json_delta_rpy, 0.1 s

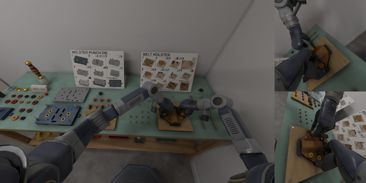R 465 -273 46, -1 0 -100, 59 81 -1, 12, tips 14 28 125, 16 65 126, 7 44 66, -9 41 59, -22 40 53. L 456 -155 49, 1 1 -100, 9 100 1, 8, tips 17 -31 124, 16 -64 125, 7 -44 64, -9 -40 58, -22 -40 52. Base. Head 3 48. Camera 112 2 641, 67 4 -74, 5 -100 0

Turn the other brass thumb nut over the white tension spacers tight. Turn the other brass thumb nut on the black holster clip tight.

{"right": {"position": {"x": -0.1, "y": -0.4, "z": 0.0}, "rotation": {"roll": -0.1, "pitch": -0.2, "yaw": 10.5}, "grip": 0.13, "middle": {"middle_x": 0.0, "middle_y": 0.0, "middle_z": 1.1}, "ring": {"ring_x": -0.5, "ring_y": -0.6, "ring_z": 1.1}, "little": {"little_x": -0.2, "little_y": 0.0, "little_z": 1.6}}, "left": {"position": {"x": -0.6, "y": 0.3, "z": 0.3}, "rotation": {"roll": -0.1, "pitch": 0.2, "yaw": 10.5}}}
